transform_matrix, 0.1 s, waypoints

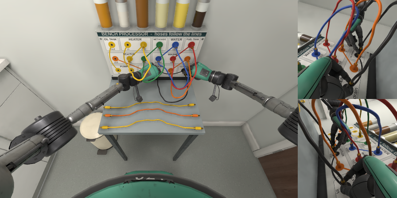R 647 -211 91, 70 38 -60, 5 82 57, 2, tips 14 35 125, 16 58 126, 7 45 64, -10 43 56, -21 42 51. L 643 -49 89, 70 -37 -61, -6 82 -57, 1, tips 12 -36 124, 16 -58 126, 7 -45 63, -10 -43 56, -22 -42 51. Base. Head 0 50. Camera 102 0 578, 60 0 -80, 0 -100 0
right matrix: -0.710 0.051 0.703 0.647 0.434 0.818 0.379 -0.211 -0.555 0.574 -0.603 0.091; gripper: 0.002; thumb: 0.014 0.035 0.125; index: 0.016 0.058 0.126; middle: 0.007 0.045 0.064; ring: -0.010 0.043 0.056; little: -0.021 0.042 0.051
left matrix: -0.710 -0.060 0.701 0.643 -0.436 0.820 -0.372 -0.049 -0.552 -0.570 -0.609 0.089; gripper: 0.001; thumb: 0.012 -0.036 0.124; index: 0.016 -0.058 0.126; middle: 0.007 -0.045 0.063; ring: -0.010 -0.043 0.056; little: -0.022 -0.042 0.051
base: 0.000 0.000 0.000
head: 0.002 0.872

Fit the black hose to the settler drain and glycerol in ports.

right matrix: -0.710 0.053 0.702 0.652 0.434 0.818 0.377 -0.211 -0.554 0.573 -0.604 0.091; gripper: 0.000; thumb: 0.016 0.046 0.122; index: 0.018 0.047 0.123; middle: 0.007 0.045 0.063; ring: -0.010 0.043 0.057; little: -0.021 0.041 0.051
left matrix: -0.714 -0.053 0.698 0.648 -0.427 0.824 -0.374 -0.048 -0.555 -0.565 -0.611 0.089; gripper: 0.000; thumb: 0.016 -0.054 0.118; index: 0.019 -0.040 0.119; middle: 0.007 -0.044 0.063; little: -0.021 -0.041 0.052
base: 0.001 0.000 0.000
